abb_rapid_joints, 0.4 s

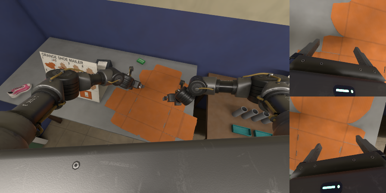R joints 55 36 -96 102 -47 -50 137, 488 -207 122, 41 4 -91, 0 -100 -4, 110. L joints 60 9 -103 59 -25 -25 99, 639 35 100, 48 -26 -84, -47 -88 0, 110. Torso joints 945. Base. Camera 116 -3 843, 49 -2 -87, -5 -100 0
T_ROB_R: MoveAbsJ [55.4,35.9,-96.0,101.5,-46.5,-50.4,136.5], vmax, fine, tool0;
T_ROB_R: g_MoveTo 110.0;
T_ROB_L: MoveAbsJ [60.5,8.9,-103.5,59.5,-25.3,-25.2,99.2], vmax, fine, tool0;
T_ROB_L: g_MoveTo 110.0;
Set_torso [944.9];
Set_base [0.0,0.0,0.0];

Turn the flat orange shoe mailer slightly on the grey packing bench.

T_ROB_R: MoveAbsJ [51.0,36.9,-96.8,102.8,-52.9,-47.2,144.5], vmax, fine, tool0;
T_ROB_R: g_MoveTo 101.8;
T_ROB_L: MoveAbsJ [60.1,12.3,-100.8,63.1,-41.9,-24.0,104.6], vmax, fine, tool0;
T_ROB_L: g_MoveTo 101.8;
Set_torso [944.0];
